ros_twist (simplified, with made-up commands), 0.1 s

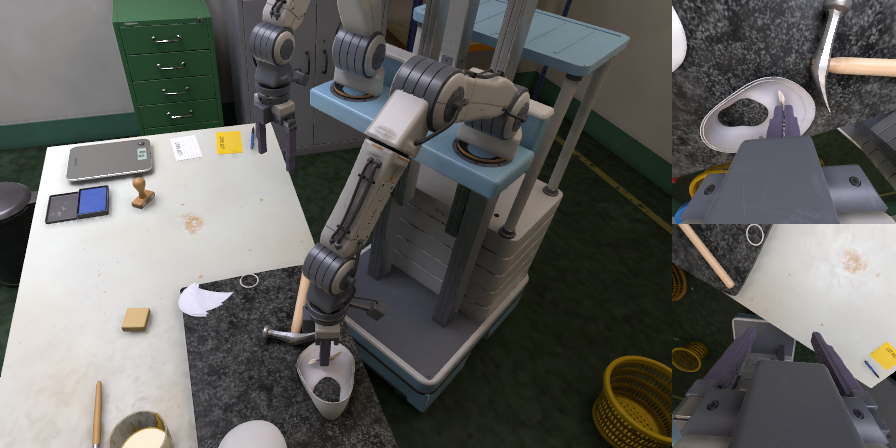R 595 -131 233, 0 0 -100, 0 -100 0, 80. L 783 212 46, 0 0 -100, -70 -72 0, 2. Camera 1154 539 815, -56 -49 -66, -69 72 5

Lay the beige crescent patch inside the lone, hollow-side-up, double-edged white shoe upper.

right_twist: {linear: {x: 0.000, y: 0.000, z: 0.000}, angular: {x: 0.00, y: 0.00, z: 0.00}}
right_gripper: {position: 0.080}
left_twist: {linear: {x: 0.000, y: -0.001, z: 0.000}, angular: {x: 0.00, y: 0.00, z: 0.00}}
left_gripper: {position: 0.000}
